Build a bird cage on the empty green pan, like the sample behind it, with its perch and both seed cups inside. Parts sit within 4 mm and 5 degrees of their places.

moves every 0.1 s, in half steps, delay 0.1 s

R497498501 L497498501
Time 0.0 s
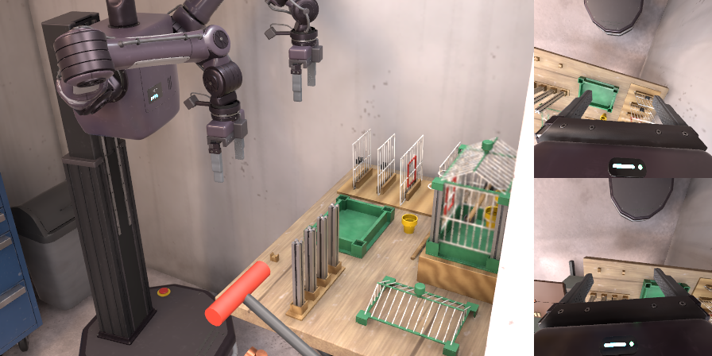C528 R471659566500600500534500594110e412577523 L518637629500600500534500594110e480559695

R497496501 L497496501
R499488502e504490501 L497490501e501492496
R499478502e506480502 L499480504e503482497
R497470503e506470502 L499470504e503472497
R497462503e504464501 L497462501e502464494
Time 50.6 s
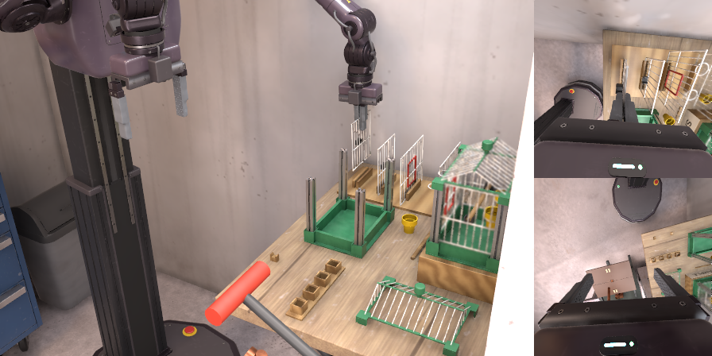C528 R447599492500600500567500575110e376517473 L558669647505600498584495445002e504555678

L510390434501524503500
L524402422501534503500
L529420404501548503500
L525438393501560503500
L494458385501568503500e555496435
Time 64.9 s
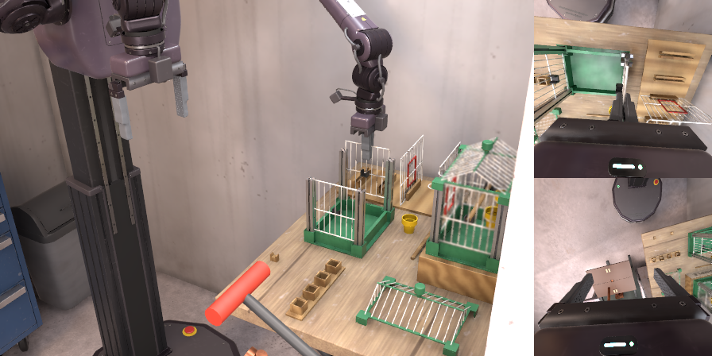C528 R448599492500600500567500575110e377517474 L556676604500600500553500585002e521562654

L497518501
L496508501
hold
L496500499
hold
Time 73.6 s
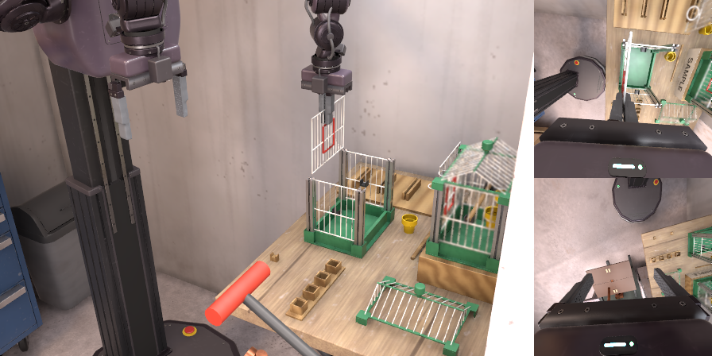C528 R448599492500600500567500575110e377516474 L529643592500600500585500447002e518550660

L496520501
L497522501
L497524501
L498528499
L496540499
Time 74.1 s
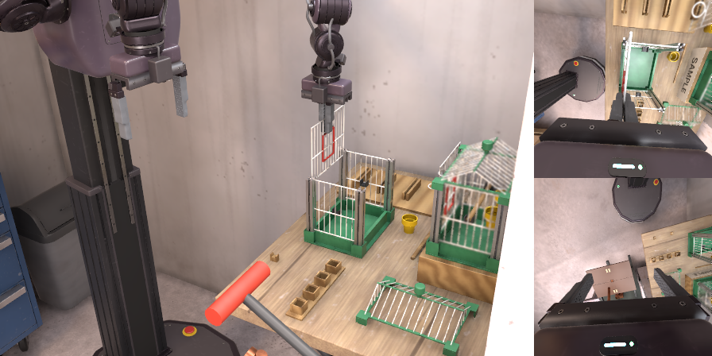C528 R448599492500600500567500575110e377516474 L529649592500600500584500446002e519552659

L496554501
L497572501
L498584499e516522461
L498582499e517518459
L497570501
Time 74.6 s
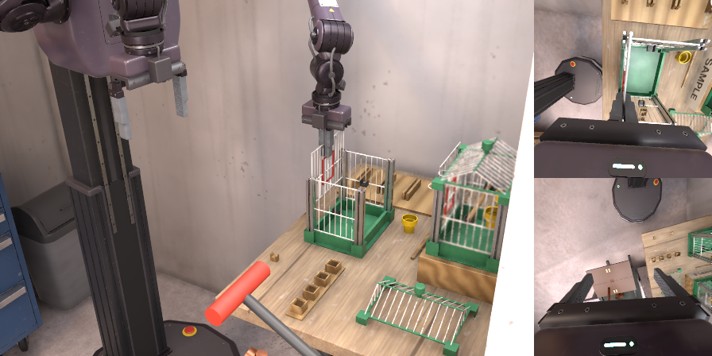C528 R448599492500600500567500575110e377517474 L529667592500600501585500447002e522556653

L497552501
L497532501
L497516501
L496508501
hold
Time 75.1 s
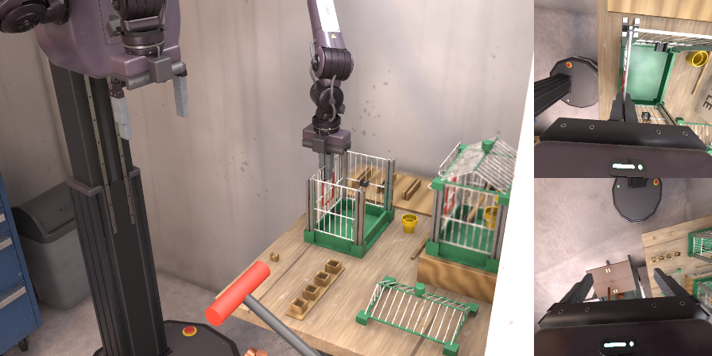C528 R448599492500600500567500575110e377517474 L529681592500600500585500447002e524561647

L497502501
hold
hold
L497500501500500500518
L497498501
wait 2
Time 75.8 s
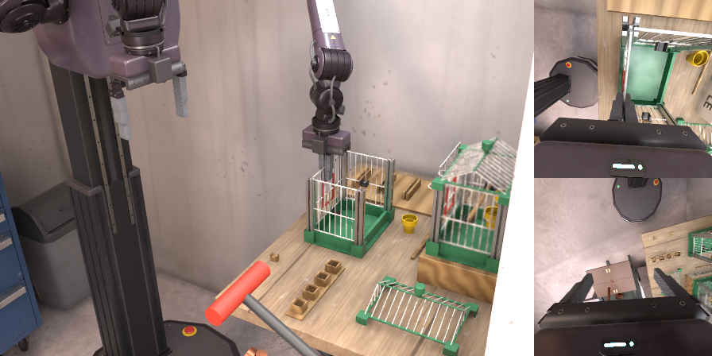C528 R448599492500600500567500575110e377517474 L529681592500600501584500447002e524561647

hold
hold
hold
hold
L497476501
L499452502500500500506
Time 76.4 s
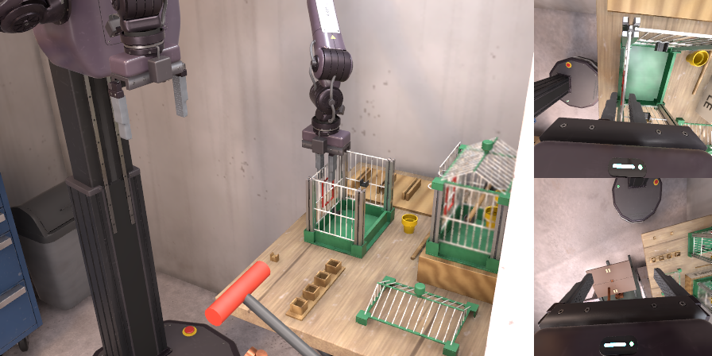C528 R448599492500600500567500575110e377517474 L529681592500600501584500447020e524561647

L511430505
L526424516500498500500
L560446535499496497500
L592474554499494497500
L610490563499494497500e493492517
